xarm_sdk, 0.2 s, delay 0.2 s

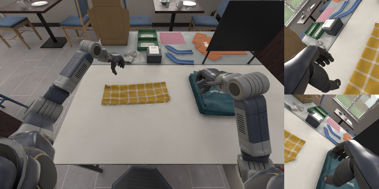R 513 -234 1010, 24 2 -97, 97 9 24, 51, tips 15 14 124, 21 80 125, 4 80 125, -13 81 122, -28 83 109. L 661 197 951, 6 -3 -100, -91 42 -7, 51, tips 15 -14 124, 21 -80 125, 4 -80 125, -13 -81 122, -28 -83 109. Base. Head 5 52. Camera 111 6 1429, 61 5 -79, 9 -100 0
right.set_servo_cartesian([513.5, -234.0, 1009.8, 166.2, 0.2, 95.2])
right.set_gripper_position(455)
right.move_thumb(15.1, 13.7, 124.2)
right.move_index(21.1, 80.0, 125.1)
right.move_middle(4.1, 80.0, 125.4)
right.move_ring(-12.6, 80.8, 121.6)
right.move_little(-28.0, 82.6, 109.4)
left.set_servo_cartesian([661.3, 197.0, 950.8, -176.3, -0.1, -114.7])
left.set_gripper_position(454)
left.move_thumb(14.8, -13.9, 124.0)
left.move_index(21.0, -80.1, 125.2)
left.move_middle(3.7, -80.3, 125.4)
left.move_ring(-12.7, -80.8, 121.5)
left.move_little(-27.8, -82.5, 109.5)
base.move(0.0, 0.0, 0.0)
head.move(5.0, 51.9)

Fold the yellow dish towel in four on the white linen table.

right.set_servo_cartesian([510.4, -233.8, 1011.7, 166.0, 0.2, 95.2])
right.set_gripper_position(457)
right.move_thumb(14.7, 14.1, 124.2)
right.move_index(21.1, 80.2, 125.1)
right.move_middle(4.1, 80.2, 125.4)
right.move_ring(-12.6, 80.3, 121.7)
right.move_little(-28.0, 82.8, 109.4)
left.set_servo_cartesian([656.1, 193.8, 952.5, -176.1, 0.0, -116.2])
left.set_gripper_position(456)
left.move_thumb(14.6, -14.6, 124.0)
left.move_index(21.0, -79.9, 125.2)
left.move_middle(3.8, -79.6, 125.4)
left.move_ring(-12.6, -80.2, 121.6)
left.move_little(-27.9, -82.0, 109.4)
base.move(0.3, 0.0, 0.0)
